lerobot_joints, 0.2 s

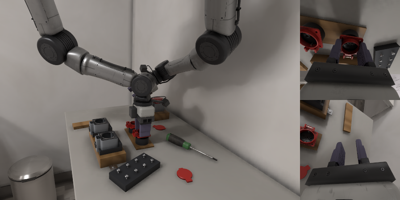R joints 32 10 -64 61 94 -66 -146, 396 58 150, -41 71 -58, 34 70 62, 30. L joints 22 7 -89 81 23 -75 33, 235 -52 57, 0 0 -100, -76 -65 0, 41. Torso joints 630. Base. Camera -353 -271 372, 91 30 -30, 33 -94 4
{"right_j1.pos": 31.9, "right_j2.pos": 10.2, "right_j3.pos": -64.3, "right_j4.pos": 61.3, "right_j5.pos": 93.9, "right_j6.pos": -65.6, "right_j7.pos": -146.1, "right_grip.pos": 32, "left_j1.pos": 22.3, "left_j2.pos": 7.4, "left_j3.pos": -88.8, "left_j4.pos": 81.1, "left_j5.pos": 23.2, "left_j6.pos": -75.2, "left_j7.pos": 33.1, "left_grip.pos": 44, "t1.pos": 629.7, "forward.pos": 0.0, "left.pos": 0.0, "turn_left.pos": 0.0}

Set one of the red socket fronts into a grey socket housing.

{"right_j1.pos": 31.9, "right_j2.pos": 10.2, "right_j3.pos": -64.4, "right_j4.pos": 61.3, "right_j5.pos": 93.9, "right_j6.pos": -65.6, "right_j7.pos": -146.0, "right_grip.pos": 32, "left_j1.pos": 22.6, "left_j2.pos": 8.7, "left_j3.pos": -88.4, "left_j4.pos": 85.9, "left_j5.pos": 23.3, "left_j6.pos": -78.8, "left_j7.pos": 34.1, "left_grip.pos": 37, "t1.pos": 629.8, "forward.pos": -0.1, "left.pos": -0.2, "turn_left.pos": 0.0}
